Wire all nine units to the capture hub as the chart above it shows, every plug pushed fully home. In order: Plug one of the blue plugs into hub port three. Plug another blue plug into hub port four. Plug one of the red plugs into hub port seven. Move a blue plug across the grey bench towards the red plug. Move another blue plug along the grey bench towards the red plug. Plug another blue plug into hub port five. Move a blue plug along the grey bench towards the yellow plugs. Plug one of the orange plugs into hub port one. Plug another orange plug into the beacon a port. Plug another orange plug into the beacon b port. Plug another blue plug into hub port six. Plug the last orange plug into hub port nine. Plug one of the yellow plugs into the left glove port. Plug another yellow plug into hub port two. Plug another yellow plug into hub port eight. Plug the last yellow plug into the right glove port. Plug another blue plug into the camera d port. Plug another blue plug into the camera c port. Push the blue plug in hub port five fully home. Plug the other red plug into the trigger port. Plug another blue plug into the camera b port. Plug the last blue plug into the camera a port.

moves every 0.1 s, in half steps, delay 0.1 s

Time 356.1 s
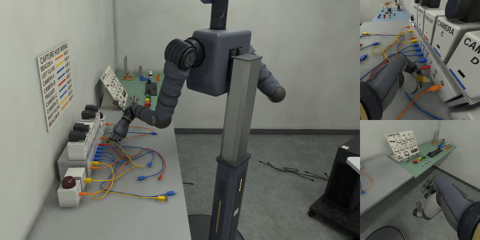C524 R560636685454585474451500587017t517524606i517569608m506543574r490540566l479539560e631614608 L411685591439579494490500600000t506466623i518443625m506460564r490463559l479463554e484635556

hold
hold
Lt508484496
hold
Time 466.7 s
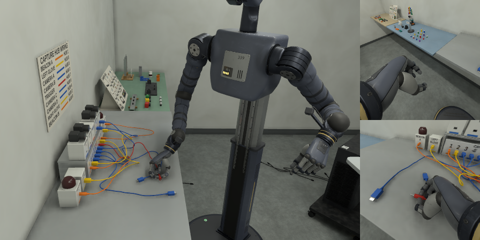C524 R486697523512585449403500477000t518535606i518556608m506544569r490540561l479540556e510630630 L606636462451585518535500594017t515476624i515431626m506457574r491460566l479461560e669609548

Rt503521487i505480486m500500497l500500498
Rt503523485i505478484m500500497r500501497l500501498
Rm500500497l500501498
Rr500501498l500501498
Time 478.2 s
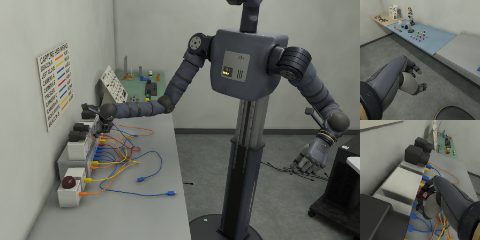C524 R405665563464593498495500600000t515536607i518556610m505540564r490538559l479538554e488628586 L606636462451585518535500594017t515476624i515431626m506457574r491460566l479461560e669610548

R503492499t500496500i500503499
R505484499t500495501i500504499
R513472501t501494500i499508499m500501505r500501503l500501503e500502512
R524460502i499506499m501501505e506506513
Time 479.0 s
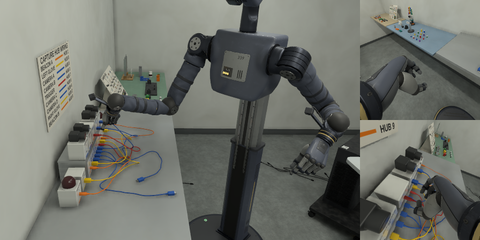C524 R414653563464593498494500600011t517528606i517566608m506543572r491539564l479538558e492631587 L606636462451585518535500594017t515476624i515431626m506457574r491460566l479461560e669610548

Ri500499500l500501501
R498502499
R500500500
Rt501498505i499504506
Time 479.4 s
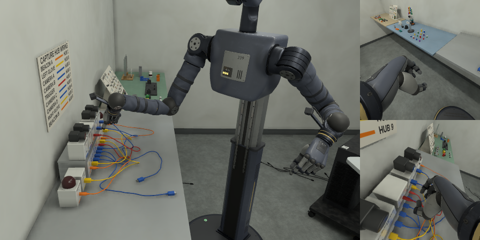C524 R414653563464593498494500600011t517529606i517565608m506543574r491540565l479539559e493631587 L606636462451586518535500594017t515476624i515431626m506457574r491460566l479461560e669610548

Rt501487514i498516515
Rt502472518i497531516l500500501
Rt499467512i499534508
Rt499472504
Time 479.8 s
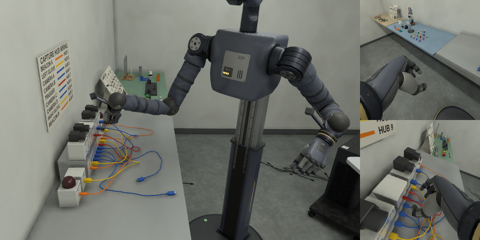C524 R414653563464593498494500600042t519509623i514590625m506543574r491540565l479539559e493631587 L606636462451585518535500594017t515476624i515431626m506457574r491460566l479461560e669610548

Rt497485499
Rt497493499
Ri500501500
hold
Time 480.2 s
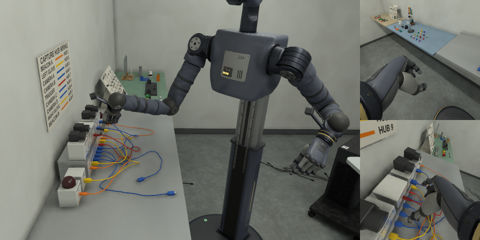C524 R414653564464593498494500600071t516488623i515605624m506543574r491540565l478539560e493631587 L606636462451585518535500594017t515476624i515431626m506457574r491460566l479461560e669610548

hold
hold
R521502484506498506500t500508501i500496501
R539508467516496512500t500516502i500489502
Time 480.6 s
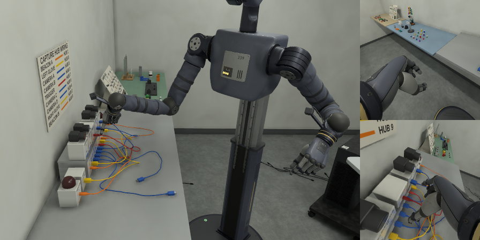C524 R414653563464593499494499600071t515488623i515605624m506543574r491540565l478539560e493631587 L606636462451585518535500594017t515476624i515431626m506457574r491460566l479461560e669610548

R546518455526492519500t500515501i500488501
R547526451531488527500t500512500i500486500
R554536446528482532500t500510500i500489500
R564542444524478534500t500513500i500488500e545514505
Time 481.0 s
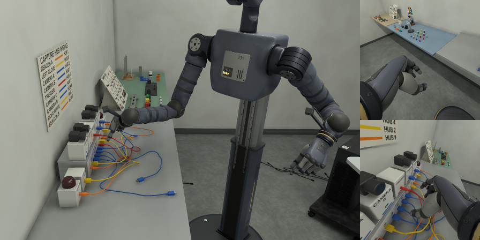C524 R424657554448584513488478597046t515506625i515589625m506543574r491540565l478539560e500633585 L606636462451585518535500594017t515476624i515431626m506457574r491460566l479461560e669610548

R580544444512472535500t500513500i500487500e553516516
R594544445499468530500t500511500i500488500e564518530
R602538455482466520500t500509500i500489500e569518544
R607534462471466506500t500503500i500495500e569514556
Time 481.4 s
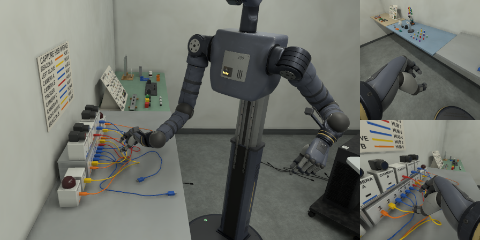C524 R442666541427569503474468591024t515520625i515574625m506543574r491540565l478539560e512637589 L606636462451585518535500594017t515476624i515431626m506457574r491460566l479461560e669609548

R603530469467468493500t500502500i500496500e563508559
R597528472470470480500t500503499i500495499e553502556
R582532469481470473500t501515496i502484496m500500498r499501498l500500498
R564538465492470470500t500505499i500495499m500501500r500501500l501500500
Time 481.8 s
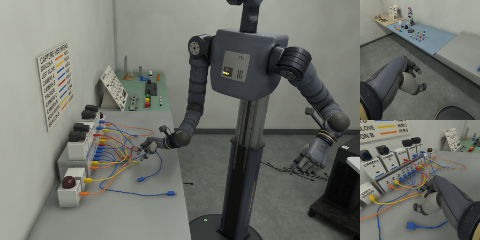C524 R466673533436571470451492587016t515524624i515568625m506543574r491540565l478539560e526639601 L606636462451585518535500594017t515476624i515431626m506457574r491460566l479461560e669610548

R536544461499478478500t501513497i501489497m500500498r500501498l501500498
R514546464503488490500t500493502i499509502m500500501r500500502l500500501
R501528478503496495500i499508502m500500501
R500508493l500500501
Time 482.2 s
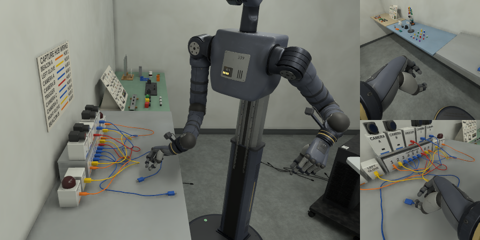C524 R473682525451578462439500579006t516531623i516562624m506543573r490540565l479539559e529639601 L606636462451585518535500594017t515476624i515431626m506457574r491460566l479461560e669609548

hold
hold
R499500502
hold
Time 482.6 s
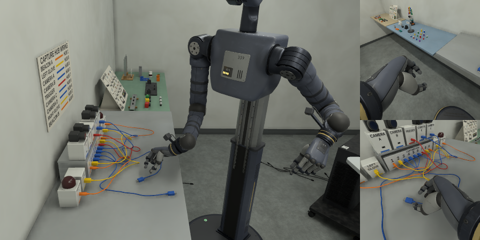C524 R473683524451579462439500579016t515525624i515568625m506544574r490540566l479539559e529639600 L606636462451585518535500594017t515476624i515431626m506457574r491460566l479461560e669609548

R497502498
R484506491
R473512482500498500500
R470520480500496500500
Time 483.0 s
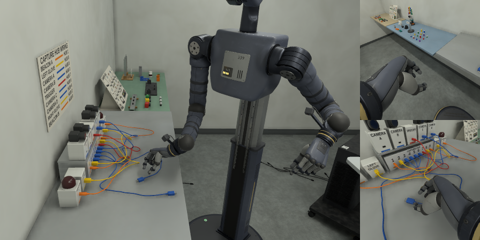C524 R471684523451579462439500579016t515525624i515569625m506544574r490540566l479539559e528639599 L606636462451585518535500594017t515476624i515431626m506457574r491460566l479461560e669609548

R473526482500496500500e476498486
R483526490
R491526495500498500500
R498520499
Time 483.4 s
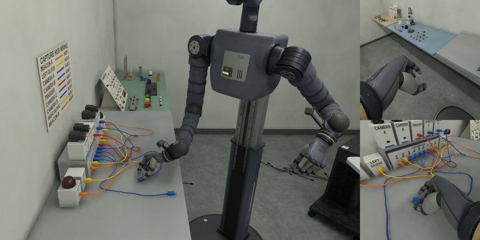C524 R466689520452579461437500578016t515525624i515569625m506544574r490540566l479539559e524639595 L606636462451585518535500594017t515476624i515431626m506457574r491460566l479461560e669609548

R500514500
R500510500
R500506500
R500504500
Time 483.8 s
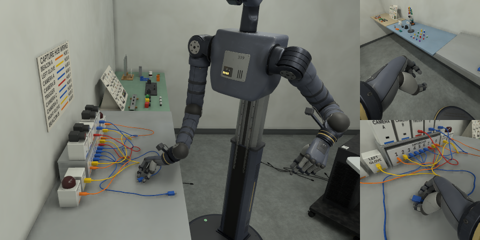C524 R466692519452579461437500578016t515525624i515569625m506544574r490540566l479539559e523639594 L606636462451585518535500594017t515476624i515431626m506457574r491460566l479461560e669609548

hold
Rt499499500
hold
Rt499505500i500496500
Ri500495500
hold
Rt499505500i500494500
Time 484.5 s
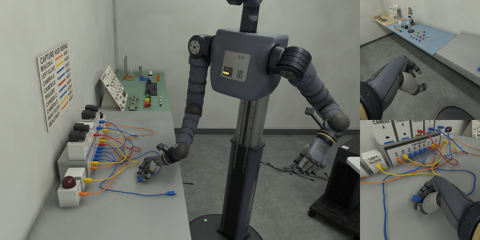C524 R466692519452579461437500578012t516528625i516566626m506544574r490540566l479539559e523639594 L606636462451585518535500594017t515476624i515431626m506457574r491460566l479461560e669609548

Rt499505500i500494500
Ri500494500
Rt499505500i501493500
Rt500509497i502490497r500500499
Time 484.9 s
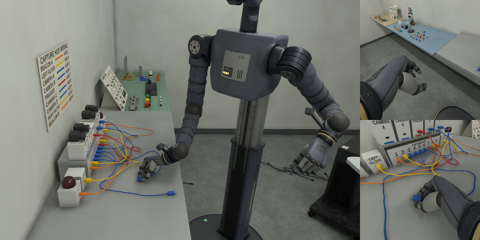C524 R466692520452579461437500578007t516531625i515562626m506544574r490540566l479539559e523639594 L606636462451585518535500594017t515476624i515431626m506457574r491460566l479461560e669609548

Rt501525490i504475489m500500497r500500497l500500498
Rt504538480i507463478
R499502502t504542477i506461475m500500497r500500497l501500497
Rt505541477i503461475m500500497r500500497
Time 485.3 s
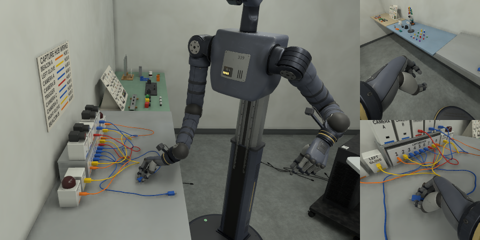C524 R466692519452579461437500578003t516533624i519559626m506544571r490540564l479539558e523639594 L606636462451585518535500594017t515476624i515431626m506457574r491460566l479461560e669609548

Rt506541478i507461476m500500497r500500497l501501497
Rm500500497r500500497
Rt506539479m500500497r500500497l500500498
Rm500500497l500500498
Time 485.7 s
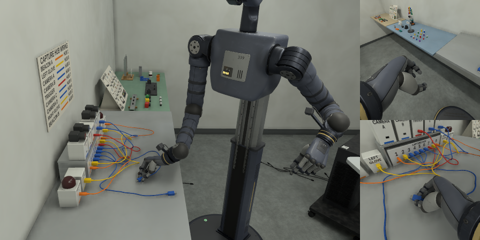C524 R466692519452579461437500578003t516534624i516560626m506544568r490540560l479540555e523639594 L606636462451585518535500594017t515476624i515431626m506457574r491460566l479461560e669609548

Rt506540478m500500497r500501497l500500498
hold
Rm500501497l500501498
Rm499496499r500497501l502498502
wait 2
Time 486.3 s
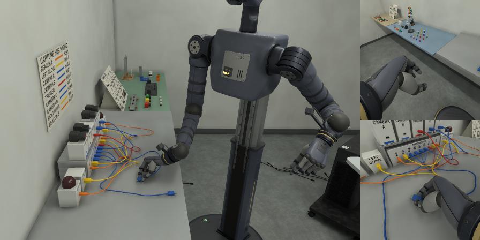C524 R466692519452579461437500578002t516534624i516560626m506542564r491539558l480539553e523639594 L606636462451585518535500594017t515476624i515431626m506457574r491460566l479461560e669609548

hold
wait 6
R500498500
R500494500
R500486500
